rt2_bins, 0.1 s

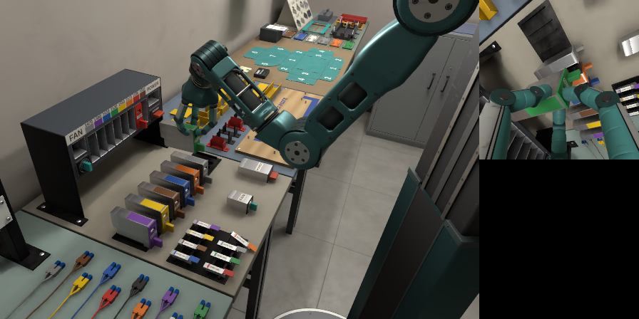R 445 -285 184, 15 -7 -99, -8 99 -9, 19, tips 0 -20 151, 12 7 150, -18 10 151. Base. Camera 395 551 684, -8 -81 -58, -100 4 7

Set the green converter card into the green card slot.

0 141 140 132 127 127 129 246 128 128 128 128 128 128 128 128 128 128 128 128
